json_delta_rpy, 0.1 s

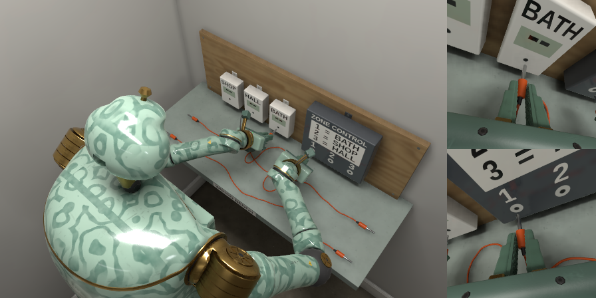R 586 -81 943, 78 12 -62, -1 -98 -20, 12. L 595 79 943, 80 -13 -58, -1 -98 21, 12. Base. Camera -105 -436 2052, 40 44 -80, 66 -75 -8

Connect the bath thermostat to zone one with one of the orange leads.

{"right": {"position": {"x": 3.9, "y": 0.1, "z": -0.2}, "grip": 0.01}, "left": {"position": {"x": 3.8, "y": -0.2, "z": -0.4}, "grip": 0.00}}
